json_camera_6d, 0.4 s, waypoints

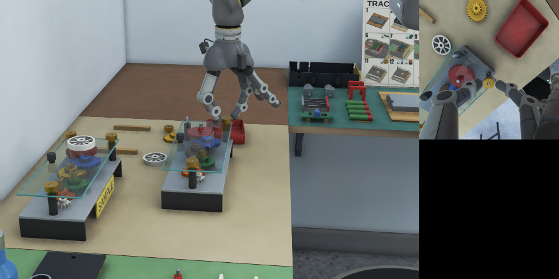R 40 -64 1455, -1 93 37, 84 -20 51, 27, tips 0 -27 176, 30 123 158, 0 24 178, -30 123 159. Base. Camera 603, 1 -93 -37
{"arm": {"position": [0.040, -0.064, 1.455], "rotation": [-0.543, -0.317, 0.778, 0.840, -0.196, 0.506], "gripper": 0.027, "thumb": [0.000, -0.027, 0.176], "index": [0.030, 0.123, 0.158], "middle": [0.000, 0.024, 0.178], "ring": [-0.030, 0.123, 0.159]}, "base": [0.000, 0.000, 0.000]}

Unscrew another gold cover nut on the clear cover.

{"arm": {"position": [0.039, -0.061, 1.456], "rotation": [-0.543, -0.317, 0.777, 0.840, -0.195, 0.507], "gripper": 0.029, "thumb": [0.000, -0.027, 0.176], "index": [0.030, 0.125, 0.157], "middle": [0.000, 0.025, 0.178], "ring": [-0.030, 0.125, 0.157]}, "base": [0.000, 0.000, 0.000]}
